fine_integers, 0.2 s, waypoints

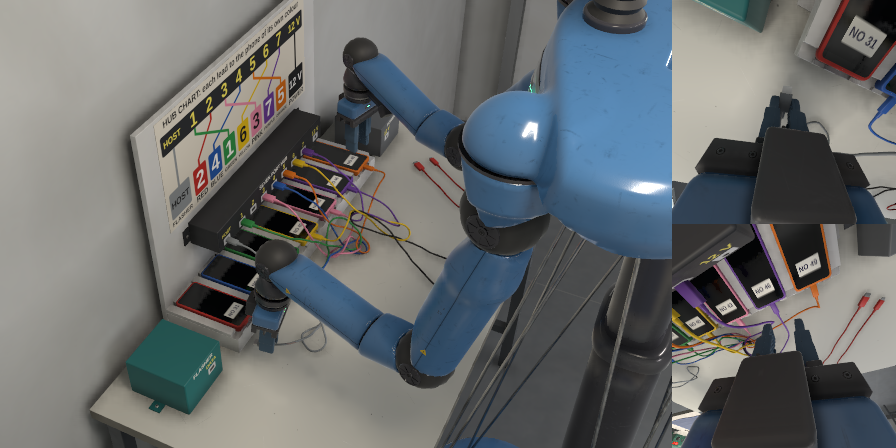R 563 -405 944, 0 1 -100, -24 -97 -1, 30. L 500 124 838, 11 2 -99, 21 -98 1, 15. Base. Camera -89 1056 2106, 33 -68 -66, -90 -44 1
56283,-40524,94408,-31121,3755,-64,2975,50010,12409,83804,-31146,-3322,-1753,1475,0,0,0

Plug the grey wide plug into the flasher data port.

54230,-44867,92205,-30992,5252,22,2975,49427,16649,84213,-31174,-1649,-2879,0,11,7,0
